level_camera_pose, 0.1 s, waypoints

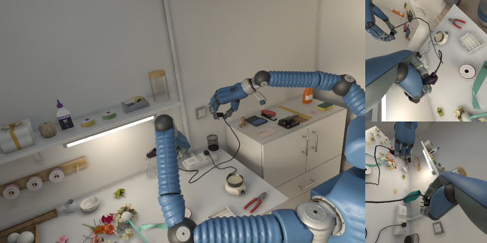R 120 652 1394, -29 86 41, -95 -30 -5, 28, tips 28 48 198, 37 100 200, 7 103 200, -22 97 194. L -182 731 1118, -53 81 25, -69 -24 -69, 25, tips 26 -49 197, 36 -103 199, 7 -98 200, -22 -95 194. Camera 1082, -7 43 90, 99 15 0
R530663599471586541405470495028t500500500i500500500m500500500r500500500 L454683529447581525431476431025t500500500i500500500m500500500r500500500

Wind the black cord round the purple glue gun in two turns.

R544657600475590536404473501014t503537487i499478493m501488496 L456678530449580531425476438011t504468489i500520493m501512495r500499500
